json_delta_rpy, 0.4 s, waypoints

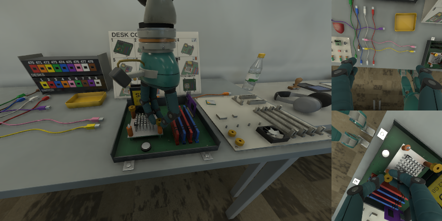R 407 -29 72, 1 -1 -100, 82 58 1, 8, tips 0 -13 145, 12 12 146, -12 12 146. L 511 372 313, 0 1 -100, 0 -100 -1, 126, tips 0 75 145, 12 -74 147, -12 -74 147. Base. Head -8 33. Camera 195 -12 235, 83 -12 -54, -14 -99 0

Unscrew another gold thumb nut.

{"right": {"position": {"x": 1.2, "y": -0.1, "z": -0.1}, "rotation": {"roll": -0.5, "pitch": 0.4, "yaw": 50.1}, "grip": 0.00, "thumb": {"thumb_x": 0.0, "thumb_y": 17.5, "thumb_z": -8.4}, "index": {"index_x": 0.0, "index_y": -11.6, "index_z": -4.6}, "middle": {"middle_x": 0.0, "middle_y": -12.4, "middle_z": -5.2}}, "left": {"position": {"x": -0.1, "y": -0.1, "z": -0.3}}, "base": {"forward": 0.0, "left": -0.2, "turn_left": 0.0}, "head": {"pan": 0.5, "tilt": -0.4}}
